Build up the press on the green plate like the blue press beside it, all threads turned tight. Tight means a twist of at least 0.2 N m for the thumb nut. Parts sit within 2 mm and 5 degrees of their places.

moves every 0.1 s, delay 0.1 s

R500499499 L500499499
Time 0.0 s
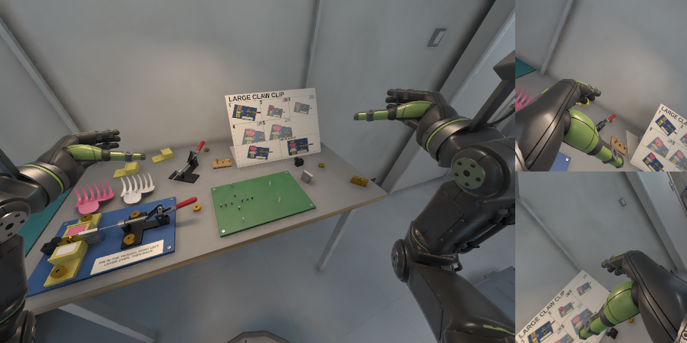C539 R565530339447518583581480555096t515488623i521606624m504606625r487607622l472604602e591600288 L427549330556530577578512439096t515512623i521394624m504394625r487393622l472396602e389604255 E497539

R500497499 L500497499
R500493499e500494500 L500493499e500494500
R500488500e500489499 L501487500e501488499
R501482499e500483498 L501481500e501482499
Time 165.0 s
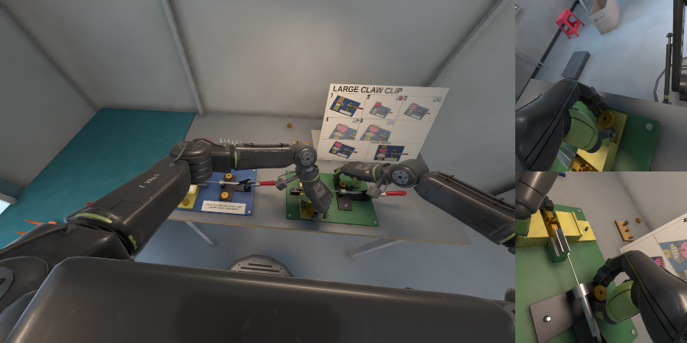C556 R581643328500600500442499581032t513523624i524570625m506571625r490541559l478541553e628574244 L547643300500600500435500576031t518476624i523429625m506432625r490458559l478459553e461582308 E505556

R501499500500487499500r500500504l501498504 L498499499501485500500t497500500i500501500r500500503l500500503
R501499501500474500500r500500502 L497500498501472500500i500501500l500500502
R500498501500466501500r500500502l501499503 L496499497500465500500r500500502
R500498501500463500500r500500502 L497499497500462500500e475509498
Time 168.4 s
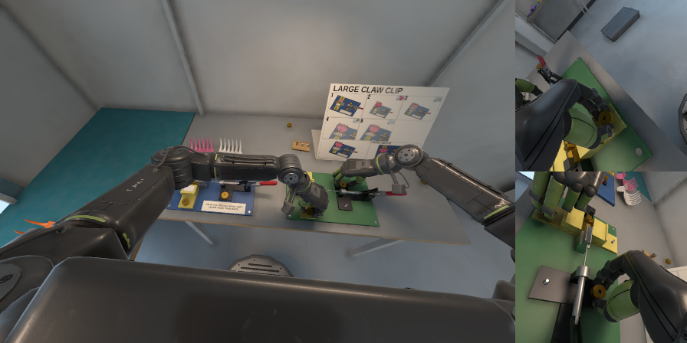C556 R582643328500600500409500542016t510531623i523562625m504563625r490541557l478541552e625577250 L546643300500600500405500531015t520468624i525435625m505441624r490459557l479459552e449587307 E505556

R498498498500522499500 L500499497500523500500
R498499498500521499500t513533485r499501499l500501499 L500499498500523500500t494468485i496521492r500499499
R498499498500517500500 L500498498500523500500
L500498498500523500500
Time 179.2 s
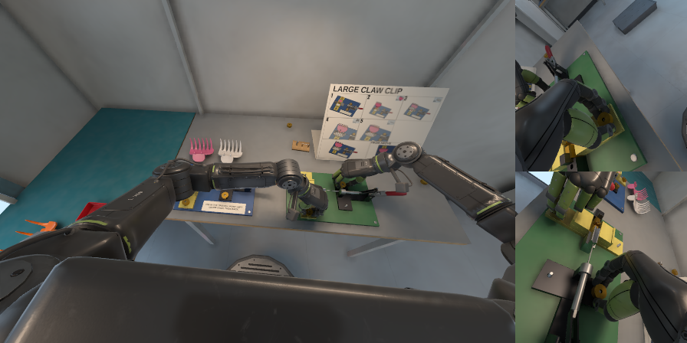C556 R582644327500600500405500530016t509532623i524561624m508565625r490541558l479540552e624578254 L546644300500600500402500518015t522469624i524437625m506440624r490459558l479460552e447595302 E505556

R499498500500521500500t514533485m497480491r500501499l500501499 L499499498500523500500
R499499500501522499500t516533485 L499499498499523500500t491467485r499499499l500499499
R499499501501522499500e506491491 L499499499499523500500
R499499501500522500500i498491496r500501499l500501499 L500498500500523500500t488469485r500499499
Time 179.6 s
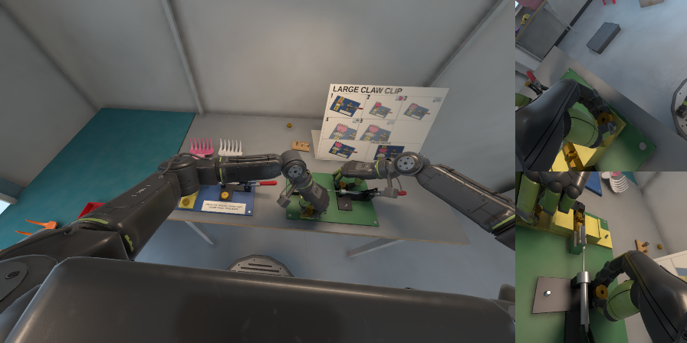C556 R582643327500600500418500558014t512532624i524558624m505566626r490542557l478541551e627576248 L546644300500600499413501549013t524467624i525440625m506439624r490458557l478458551e451591304 E505556

R500498502500518500500t505531486i498491497m500477490 L500498502501523500500t488469485i497514494r500499499
R504499501500510499500t495516492i498490496m501482492r500501499 L501498502501523500500e522487504
L502498504501518500500t487472486i497511495m499517492e520485505
Rt495514493i498485494m502485493 L503497504501509500500e513489504
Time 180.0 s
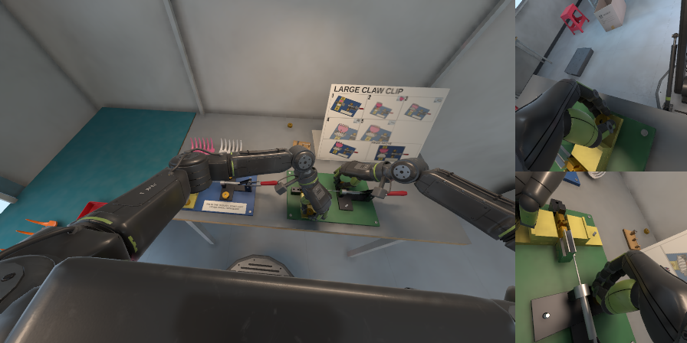C556 R581643328499600500431499573000t524551617i523558624m503559624r490542556l478542551e629573246 L547644299500600499431501572010t524464623i524442624m506438625r490457556l478458550e459588305 E505556

Lt485473487i498511496
Rm499484492
Rt495515492i498484494m499483492 Lt484473487i498511496
Rt496512494i498486495m499485493r500500501l500500501 Lt493485495i498506498m501510496
R506500498t493498500i499495498m499494496r500499502 Lt499499500i499500500m500501500
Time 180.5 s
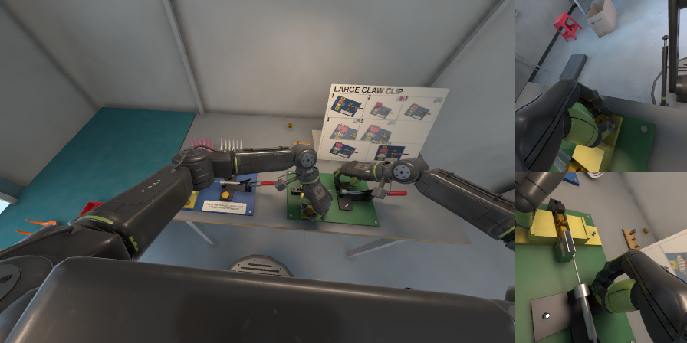C556 R581643328499600501432499573000t525551618i524558624m507560625r490543556l478542551e629573245 L547644299500600499437501578008t524463623i524442624m505438625r490457556l478458550e462586306 E505556

Rt491480505i500506500m499505499r500498505l501498504 Lt500502500i500498500m500498500
Rt490473506i501511500m500510500r500498509l501498505 Lt498504500i500496500m499496500
Rt488469507i500510501m500510501 L502498503t495509500i500493500m500493500r500501502l500501501
Rt486467506 Lt491511501i500491500m501494500r500501504l500501503
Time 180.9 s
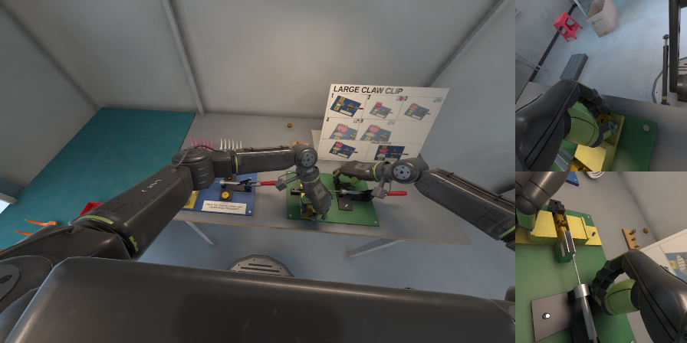C556 R581643328498600501432498573002t525547618i524564625m506564624r490541561l479540554e629573245 L547644300500600499437501578015t528467623i524438625m505436625r490457556l478458550e462586306 E505556

Rt485467504m500502500r500500502l500500502 Lt489510500i499491500r500503505l501502506
Rt494488500 Lt492504501i499496501m501499500r500501506l500501504
Rt502504500l500500502 Li500500501
Rt504510500 Lr500500504l500500502
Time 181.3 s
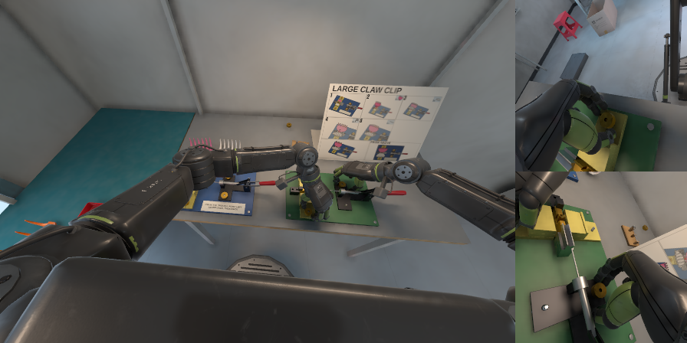C556 R582643327499600500432499573042t511513624i524570626m506571625r490540566l478540557e628573245 L547643300500600500437500578033t518477624i524428625m506430625r490460561l478460555e461586306 E505556

Rl500500501 Lt497500500r500500502
Lt497501500r500500502
R500499500500493499500t501502500l500499501 Ll500500502
R502500501500479499500 Lr500500501
